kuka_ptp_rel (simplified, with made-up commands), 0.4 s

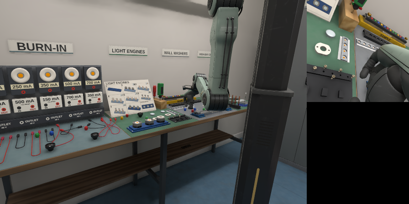R joints 64 -7 113 6 -70 -11, 306 -382 885, -1 -1 -100, 59 -81 0, 27, tips 22 24 129, 22 89 130, 8 52 89, -13 48 80. Torso joints 750. Base. Camera -24 826 1233, 44 -86 -24, -89 -46 2

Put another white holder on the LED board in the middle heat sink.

PTP_REL {A1 -9.96, A2 4.22, A3 -4.22, A4 -5.96, A5 1.65, A6 -2.46}
GRIP(27.1)
SET_base({forward 0.0, left 0.0, turn_left 0.05})
